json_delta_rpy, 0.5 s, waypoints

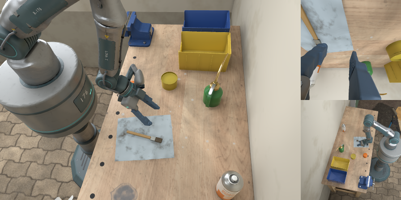R 465 -7 66, 61 2 -79, 21 96 19, 63. Camera 613 -477 824, -19 55 -81, 98 18 -11

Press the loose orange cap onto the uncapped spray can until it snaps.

{"arm": {"position": {"x": -46.1, "y": 118.2, "z": 16.1}, "rotation": {"roll": -5.1, "pitch": 8.4, "yaw": -6.0}, "grip": 1.00}}
